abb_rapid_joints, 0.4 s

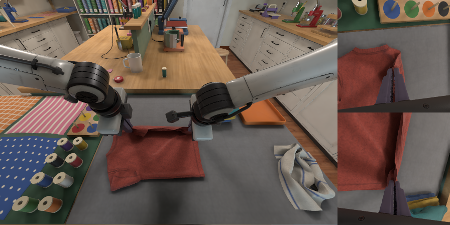R joints 116 25 -121 122 -107 64 10, 454 -90 860, 43 0 -90, 90 1 43, 3. L joints 125 36 -126 124 87 -61 -5, 438 151 879, 31 0 -95, 95 1 31, 5. Torso joints 287. Base. Head 0 46. Camera 151 0 1257, 70 0 -72, 0 -100 0
T_ROB_R: MoveAbsJ [116.1,25.1,-120.7,122.3,-107.2,64.3,10.4], vmax, fine, tool0;
T_ROB_R: g_MoveTo 3.0;
T_ROB_L: MoveAbsJ [124.8,35.6,-126.0,124.0,87.1,-61.2,-4.7], vmax, fine, tool0;
T_ROB_L: g_MoveTo 5.0;
Set_torso [286.9];
Set_base [0.0,0.0,0.0];
Set_head [-0.1,45.7];

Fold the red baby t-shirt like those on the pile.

T_ROB_R: MoveAbsJ [114.8,23.7,-122.8,128.4,-119.0,67.4,21.9], vmax, fine, tool0;
T_ROB_R: g_MoveTo 0.0;
T_ROB_L: MoveAbsJ [121.9,36.7,-126.3,131.7,74.5,-62.5,6.9], vmax, fine, tool0;
T_ROB_L: g_MoveTo 6.5;
Set_base [0.1,0.0,0.0];
Set_head [-0.1,45.8];
